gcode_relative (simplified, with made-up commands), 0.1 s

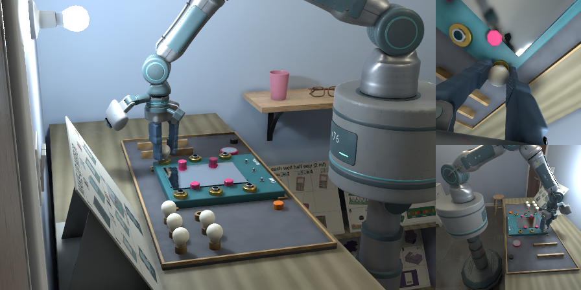R 637 -176 61, 0 1 -100, 91 42 0, 32. Base. Camera 949 1399 663, -28 -90 -34, -96 29 1

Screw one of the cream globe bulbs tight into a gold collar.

G91 G1 X0.0 Y-3.9 Z-0.1 A-0.2 B0.3 C-11.7 S29.3
